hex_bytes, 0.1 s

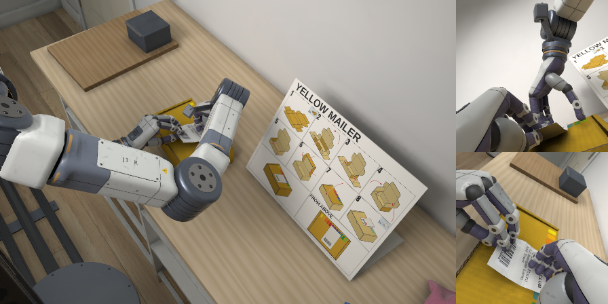R -61 959 863, -5 99 -13, -45 10 89, 55, tips 15 11 124, 21 82 125, 4 79 124, -13 83 121, -28 85 109. L -138 946 857, 77 50 40, -34 85 -40, 0, tips 15 -41 125, 21 -53 125, 5 -55 125, -12 -50 121, -27 -51 110. Base. Camera 1907, 0 77 64, 100 0 0

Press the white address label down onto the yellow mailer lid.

8008008008008008006358008008008008008007FB80E8078008008008008008007FE7F87F4800800800EB38008438028047C38018007C28058007B28068007B2800800800800
